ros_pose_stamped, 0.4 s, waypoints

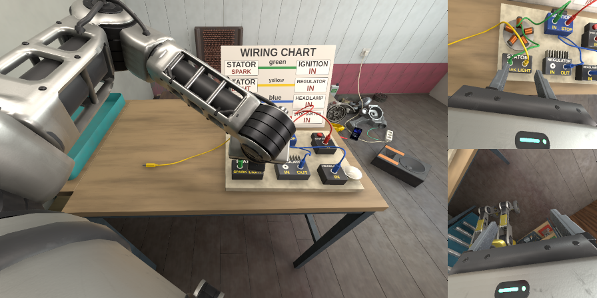R 280 -350 324, 0 0 -100, 0 -100 0, 110. L 414 119 135, 52 19 -83, 34 -94 0, 52. Base. Head 29 46. Camera 111 39 473, 61 33 -72, 48 -88 0
right_pose: {position: {x: 0.2798, y: -0.3500, z: 0.3241}, orientation: {x: -1.000, y: 0.001, z: 0.000, w: 0.001}}
right_gripper: {position: 0.1100}
left_pose: {position: {x: 0.4136, y: 0.1185, z: 0.1352}, orientation: {x: -0.943, y: -0.166, z: -0.283, w: 0.050}}
left_gripper: {position: 0.0523}
base: {forward: 0.0000, left: 0.0000, turn_left: 0.000}
head: {pan: 0.501, tilt: 0.799}

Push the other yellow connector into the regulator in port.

right_pose: {position: {x: 0.2797, y: -0.3502, z: 0.3243}, orientation: {x: -1.000, y: 0.001, z: 0.000, w: 0.000}}
left_pose: {position: {x: 0.3950, y: 0.1784, z: 0.1652}, orientation: {x: -0.990, y: -0.022, z: -0.142, w: 0.005}}
base: {forward: 0.0001, left: 0.0000, turn_left: 0.000}
